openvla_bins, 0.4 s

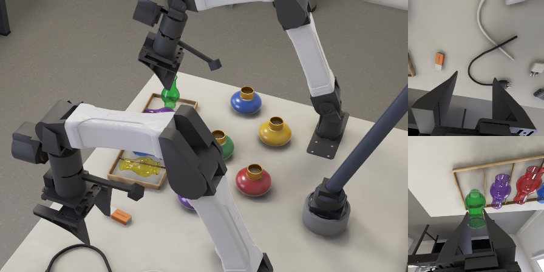R -85 -135 1719, -32 69 65, -19 62 -76, 30. L -207 173 1315, 0 74 67, -40 62 -68, 75. Camera 1100, 4 -76 -65

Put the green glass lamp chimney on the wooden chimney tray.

127 133 134 129 127 130 97 128 128 128 128 128 128 255
